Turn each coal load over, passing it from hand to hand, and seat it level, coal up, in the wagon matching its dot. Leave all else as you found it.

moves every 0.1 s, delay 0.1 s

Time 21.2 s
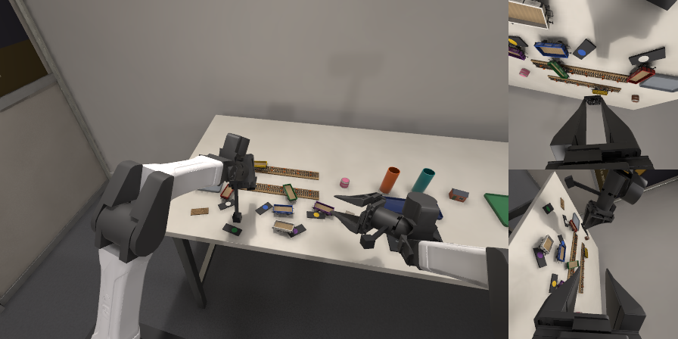C541 R554631365430519569515410540044 L492650404526568569403521516026

L427529526497522541500
L434527524497519535500
L445525518497516528500
L456527508495513522500
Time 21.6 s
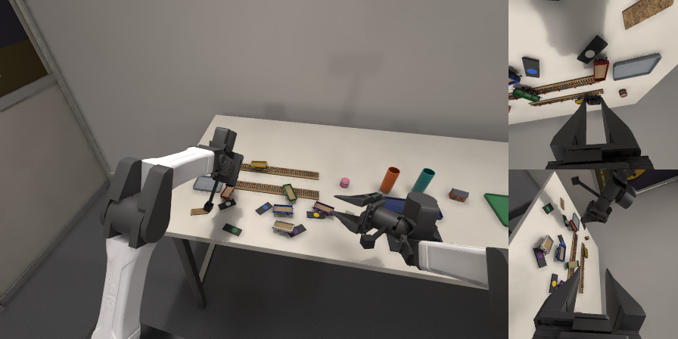C541 R554631365430519569515410540044 L474656412514574566405491531026

L467531497493511518500
L476530491493508513500
L485524491494504508500
hold
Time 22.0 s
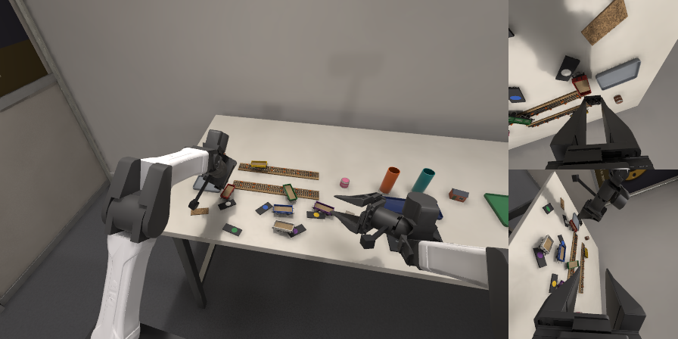C541 R554631365430519569515410540044 L468660412510577563410481538026

L492518492
hold
L493516493496499503500
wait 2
L498518499498500501500
L501521503500501499500
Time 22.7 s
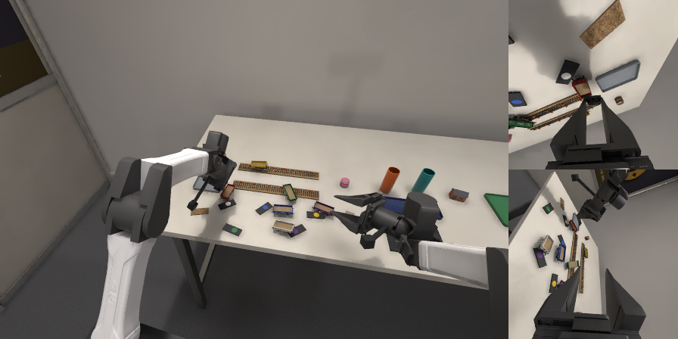C541 R554631365430519569515410540044 L467661412510578562410481539026

L501528502500500498500
L500533500499499498500
L503529503500499499500
L507519508501498500500
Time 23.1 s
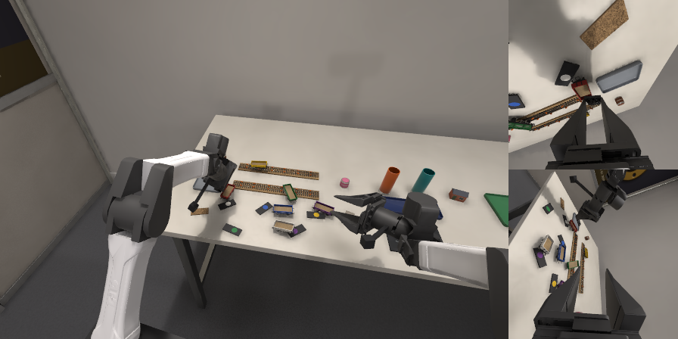C541 R554631365430519569515410540044 L468664412511577563410481539026

L511512511
L512507512503499500500
hold
L509502510
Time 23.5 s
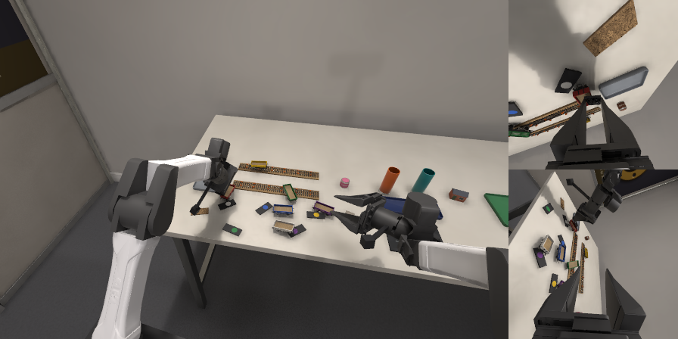C541 R554631365430519569515410540044 L469667413511577562410481539026

hold
hold
L505507504500498500500
L506510501498498501500
L509512501497498501500
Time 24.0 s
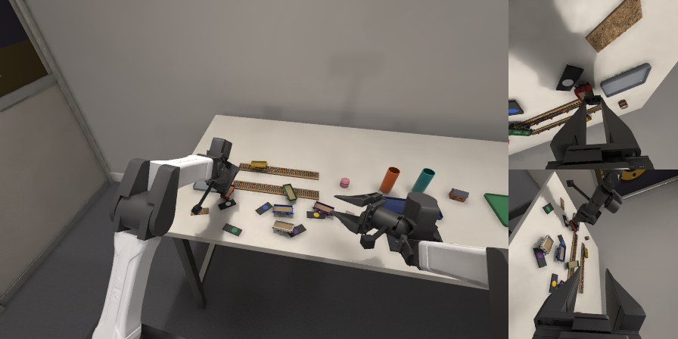C541 R554631365430519569515410540044 L470667413511577563410481539026

L511513501497498501500
L512513501
L511513500
L508511500
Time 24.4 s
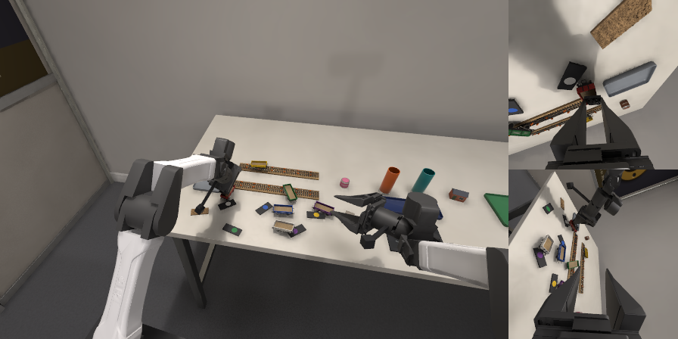C541 R554631365430519569515410540044 L472668414511577563410481539026

L506510500
L504509501
L504508502
hold
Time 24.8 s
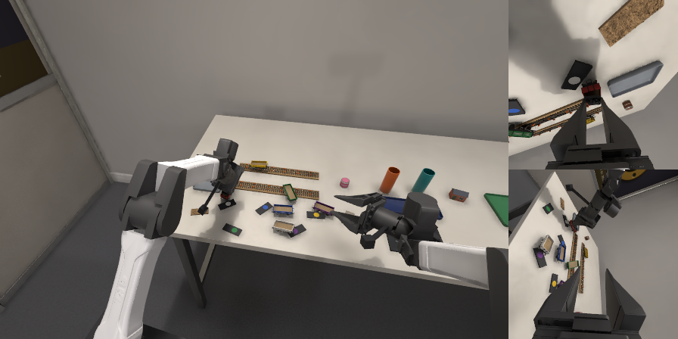C541 R554631365430519569515410540044 L474669414511578562410481539026

L504508501
hold
hold
L500500500500500500500
hold
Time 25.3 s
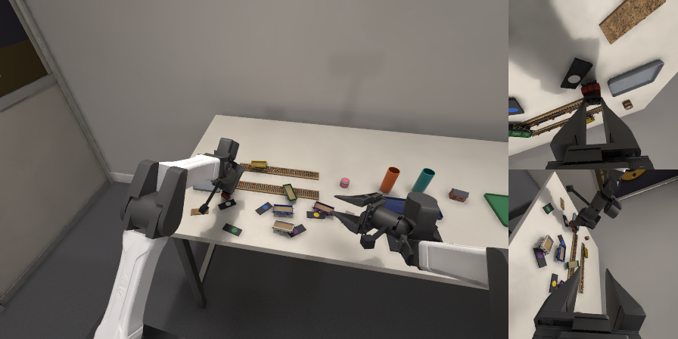C541 R554631365430519569515410540044 L475669415510578562410481539026

hold
hold
L500501500500500500510
L500501500500500500508
hold
